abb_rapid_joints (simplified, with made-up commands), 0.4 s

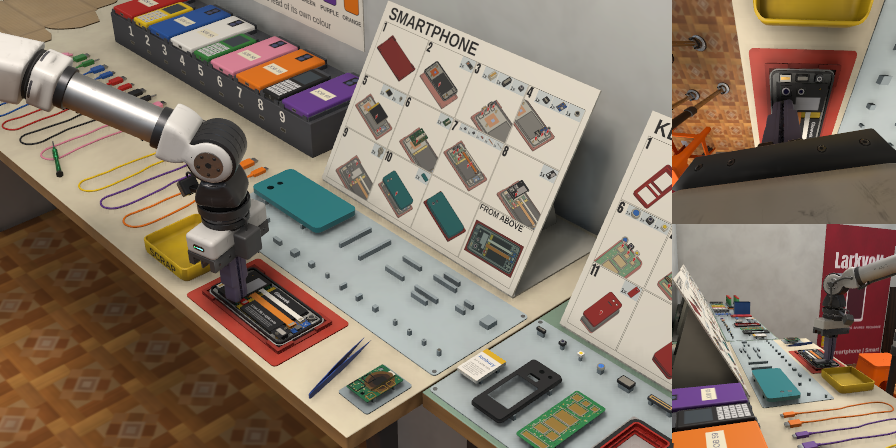R joints -48 106 108 118 85 67 24, 668 -53 25, 3 0 -100, 100 -2 3, 3. Torso joints 618. Camera -232 -897 949, 67 49 -56, 57 -82 -5
MoveAbsJ [-48.2,105.7,107.8,118.5,85.5,66.9,24.0], v10, fine, tool0;
g_MoveTo 2.9;
Set_torso [618.3];

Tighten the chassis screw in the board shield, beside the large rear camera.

MoveAbsJ [-49.9,104.1,107.0,119.6,86.7,67.4,76.7], v20, fine, tool0;
g_MoveTo 5.0;
